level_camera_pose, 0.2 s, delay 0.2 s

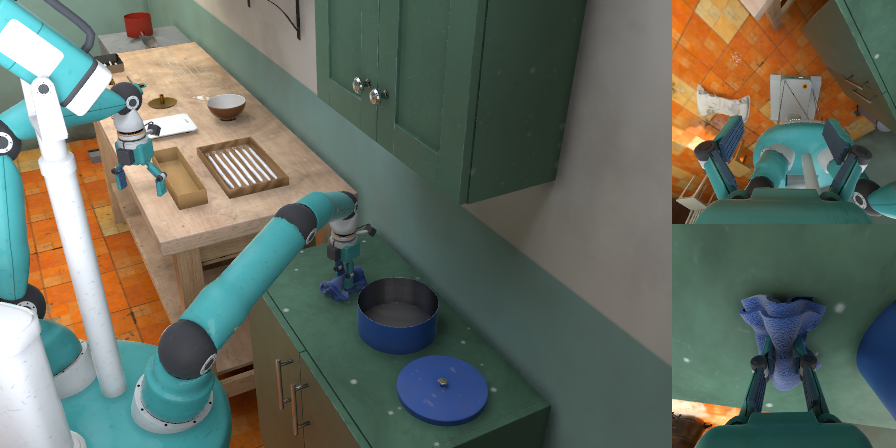R 8 1084 1474, 0 100 0, 68 0 -73, 19. L -472 781 1430, 0 100 0, 95 0 -32, 96. Camera 1111, -1 52 85, 100 1 0
R502771619500600500568500427019 L382695608500600500595500468096

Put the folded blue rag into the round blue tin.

R502765618500600500568500427010
